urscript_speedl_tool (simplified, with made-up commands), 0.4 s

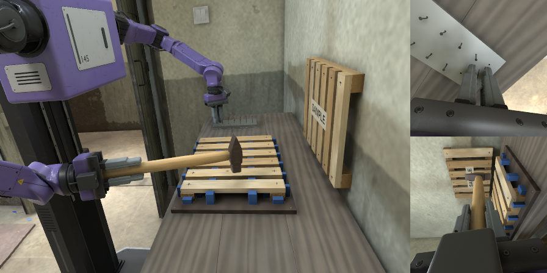R -180 264 516, 99 1 16, 1 99 -16, 25. L 22 363 1113, 1 100 -3, -94 0 -35, 13. Base. Camera 1193, -4 36 93, 100 10 0

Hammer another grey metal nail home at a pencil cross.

right: speedl(in_tool([0.000, 0.000, 0.000, 0.00, 0.00, 0.00]), a=5)
right: rq_move(255)
left: speedl(in_tool([-0.003, -0.019, -0.107, 0.05, 0.24, -0.12]), a=5)
left: rq_move(220)
set_base([0.000, 0.000, 0.000])
